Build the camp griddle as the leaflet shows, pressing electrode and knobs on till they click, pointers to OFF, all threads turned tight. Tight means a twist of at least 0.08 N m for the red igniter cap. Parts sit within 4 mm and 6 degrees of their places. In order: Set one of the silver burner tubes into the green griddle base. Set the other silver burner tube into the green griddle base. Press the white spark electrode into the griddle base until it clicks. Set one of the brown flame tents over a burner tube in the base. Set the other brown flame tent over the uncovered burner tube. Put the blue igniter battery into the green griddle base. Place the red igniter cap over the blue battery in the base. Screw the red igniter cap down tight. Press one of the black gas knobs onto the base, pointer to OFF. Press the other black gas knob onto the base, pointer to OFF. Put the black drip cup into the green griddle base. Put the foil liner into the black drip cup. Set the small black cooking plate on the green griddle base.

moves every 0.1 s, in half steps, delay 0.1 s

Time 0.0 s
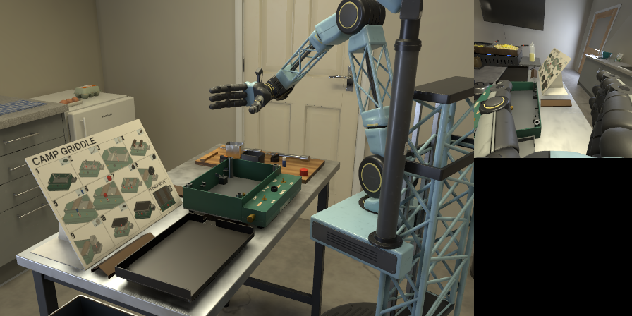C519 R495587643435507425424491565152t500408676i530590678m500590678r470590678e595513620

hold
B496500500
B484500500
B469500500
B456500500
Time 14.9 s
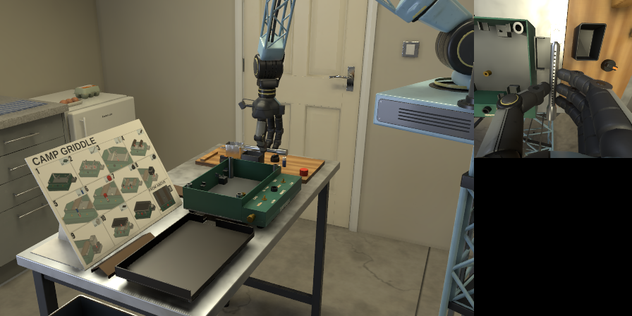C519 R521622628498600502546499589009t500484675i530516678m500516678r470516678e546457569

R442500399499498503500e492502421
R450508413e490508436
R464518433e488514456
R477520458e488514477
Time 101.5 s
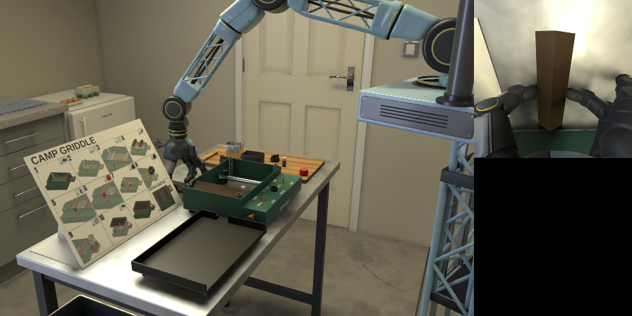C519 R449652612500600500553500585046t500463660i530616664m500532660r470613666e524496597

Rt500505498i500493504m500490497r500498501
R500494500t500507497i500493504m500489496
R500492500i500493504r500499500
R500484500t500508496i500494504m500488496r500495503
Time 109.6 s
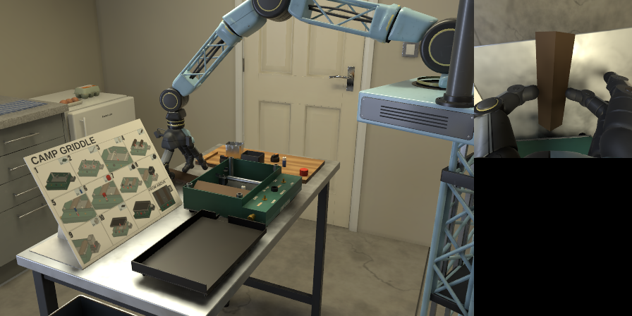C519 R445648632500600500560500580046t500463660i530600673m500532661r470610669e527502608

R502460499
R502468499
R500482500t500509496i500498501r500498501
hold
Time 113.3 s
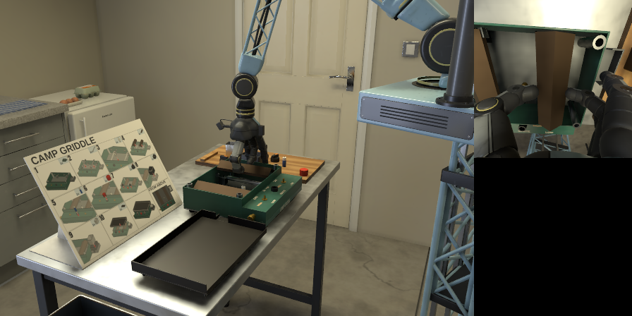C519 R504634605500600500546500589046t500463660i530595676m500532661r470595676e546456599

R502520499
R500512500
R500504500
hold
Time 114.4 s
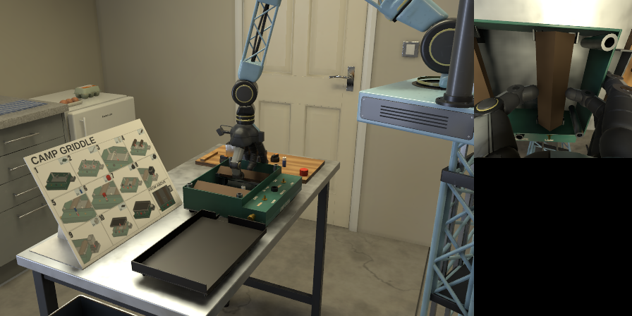C519 R504638605500600500546500589046t500463660i530595676m500532661r470595676e543460599

Rt500497504i500507497m500504502r500507497
R503494501t500499501i500517491r500518490
R500486500i500522486m500503502r500520488
R500474500t500501498i500519487r500516490
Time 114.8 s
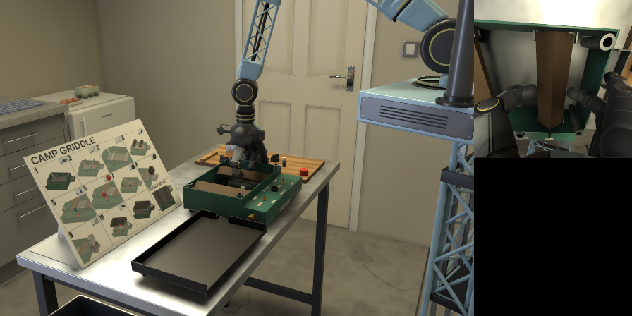C519 R505637605500600500546500589052t500461663i530606671m500536663r470606671e543459598

R500466500i500513490r500513491
R500468500t500500499i500508494r500509493
R500474500i500505496r500506495
R500486500
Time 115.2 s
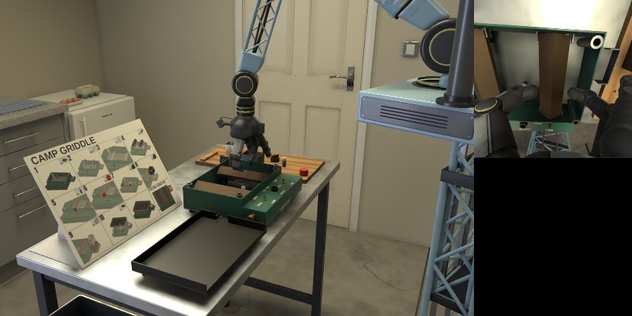C519 R504631605500600500546500589052t500462661i530623659m500536663r470622660e547455598

Ri500501499r500502498
Ri500501499
hold
R500498500r500501499
R500492500
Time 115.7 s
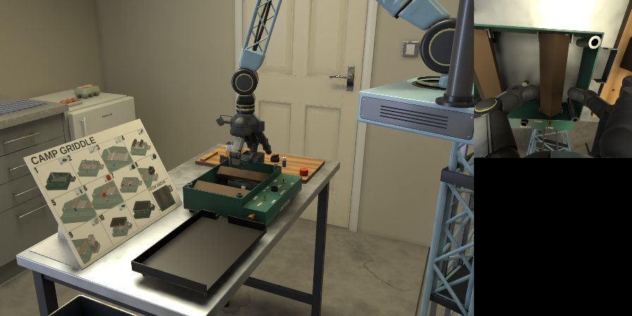C519 R504630605500600500546500589052t500462661i530624657m500536663r470624658e548453598

R501486502501500502500
R505472504505502509500
R510462508509502518500
R517462513513504530500
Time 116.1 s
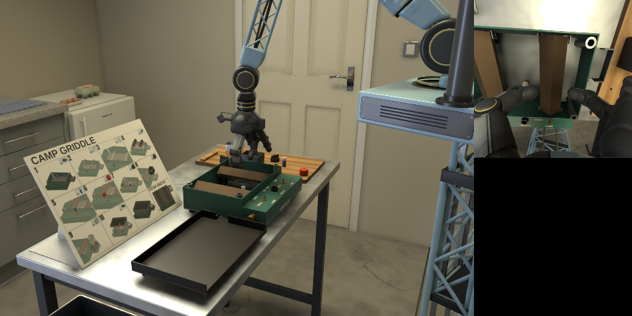C519 R505627606497600501546500589052t500462661i530624657m500536663r470624657e550450596

R523468519515506537500
R523478519516506542500
R520488518516506542500
R517496518514504536500
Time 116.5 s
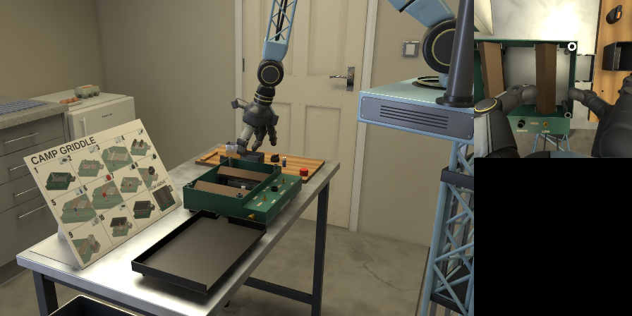C519 R508620609473595512549503587052t500461661i530624657m500537663r470624657e553442585

R513502513511504526500
R510504508506502515500
R505502504504502507500
hold
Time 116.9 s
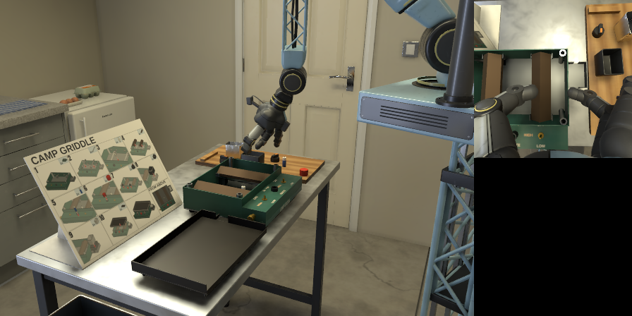C519 R511619612455587520550506586052t500461661i530625657m500537663r470624657e549445580

hold
R500500500
Rt500497502m500502502
Rt500486511m500514510
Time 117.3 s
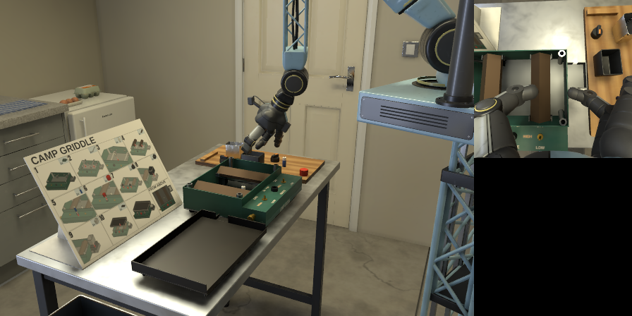C519 R511619612454586521550506586052t500461661i530625657m500537663r470624657e548445579

Rt500468517m500533516
Rt500456514m500543513
Rt500461506m500538505
Rt500474499m500523499
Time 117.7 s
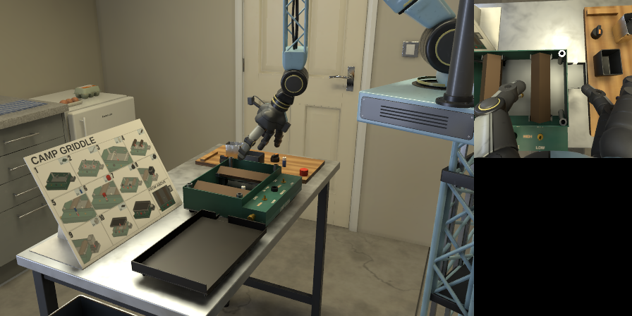C519 R511619612454586521550506586125t500426678i530625657m500575680r470624657e548445579

Rt500487497
hold
hold
R500496500t500499500
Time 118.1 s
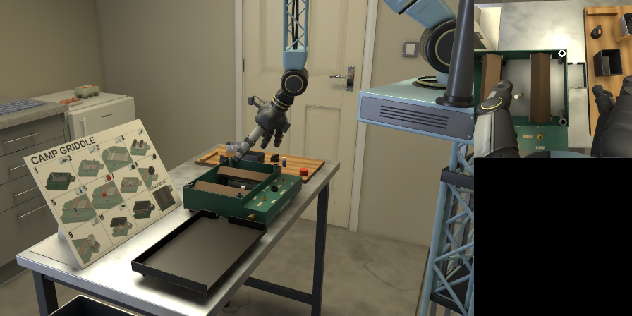C519 R511619612454586521550506586152t500408676i530625657m500590678r470624657e548445579

R500494500
R503488501
R505484504
R509482511502504499500
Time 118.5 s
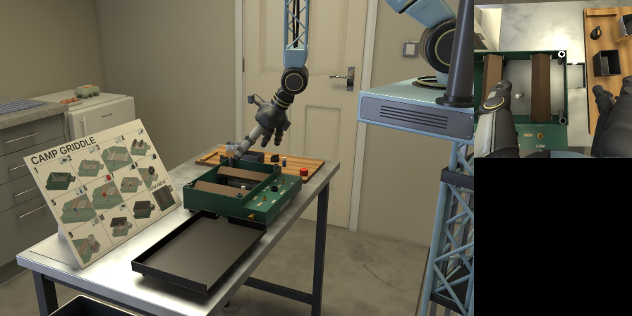C519 R511617612454587521550506586152t500407676i530625657m500590678r470624657e550444579

R510484517502506499500t500502500m500498500
R516490523504508500500t500505500m500494500
R522494529506508499500t500508500m500491500
R524496532506510499500t500510500m500490500
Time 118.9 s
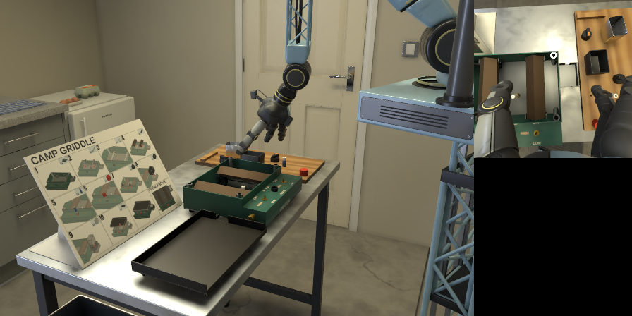C519 R514615617456586525554503584151t500411676i530625657m500586678r470624657e552441578

R526498536508512498500t500510500m500490500
R530500538509514499500t500509499m500490500
R531502540509514499500t500507499m500489500
R532506542509514499500t500506499m500489500
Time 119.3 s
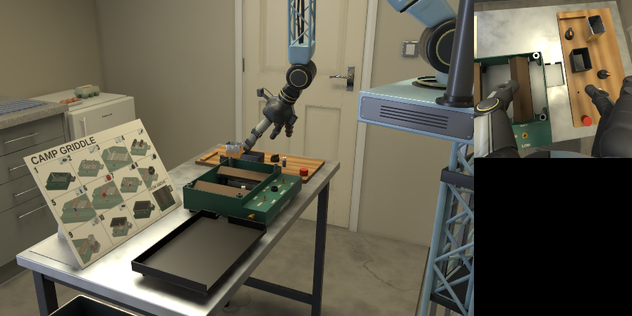C519 R520614624459585533562499579127t500423676i530625657m500573678r470624657e551442577

R530506543509512499500t500506500m500489500
R531508540509512499500t500507500m500489500e477522488
R532508542511514498500t500508500m500488500e474526488
R531510540512514500500t500509500m500488500e473528493
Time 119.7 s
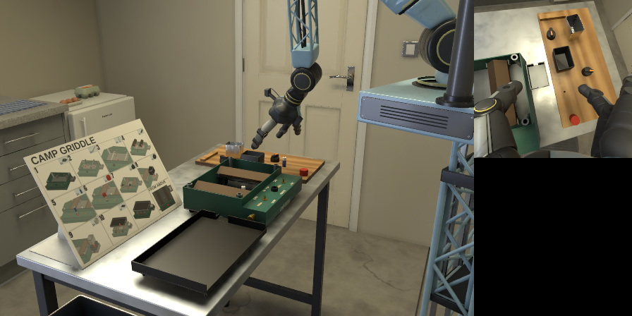C519 R527616633463583542569494573107t500429676i530625657m500560678r470624657e548445576

R532512542510514501500t500509500m500488500e473530498
R532514542510512501500t500509500m500489500
R530514538510512501500t500509500m500489500
R529514536510512501500t500509500m500488500
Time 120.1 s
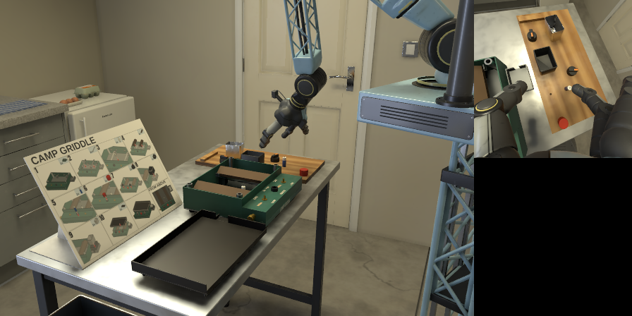C519 R534618642467580551575489565084t500439676i530625657m500546678r470624657e542451577

R527516537508512502500t500510500m500488500
R525516534508510502500t500510500m500488500
R522518529507508500500t500510500m500488500e473538502
R518518522507506500500t500511500m500489500
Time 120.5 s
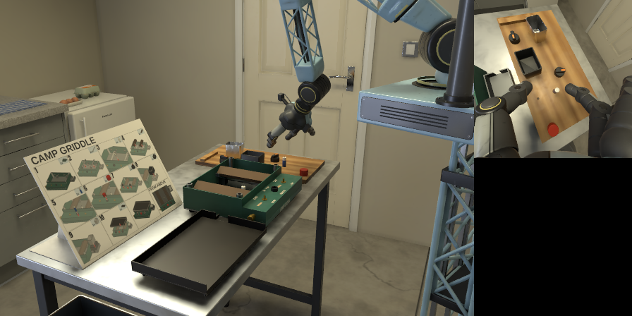C519 R540622650471576558580486558060t500449676i530625657m500532678r470624657e537459580

R515518517505506501500t500511500m500495500
R511516514504506502500t500512500m500496500
R506516510503504501500t500512500
R503512505t500513500m500498500
